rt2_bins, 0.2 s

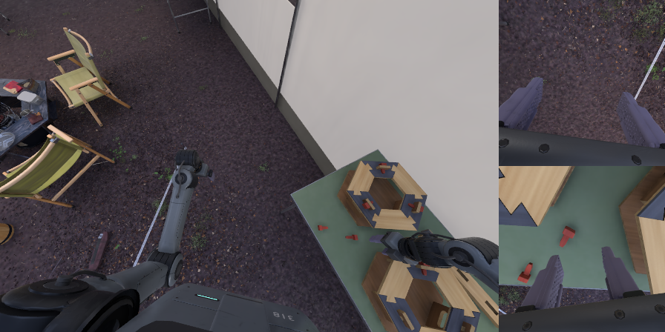R 257 -511 925, 0 0 -100, -62 -79 0, 50. L 410 284 876, 0 0 -100, 0 100 0, 94. Base. Camera 214 11 1656, 35 7 -93, 19 -98 0

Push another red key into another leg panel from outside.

0 134 167 112 128 128 92 120 128 128 128 128 128 128 0 128 128 128
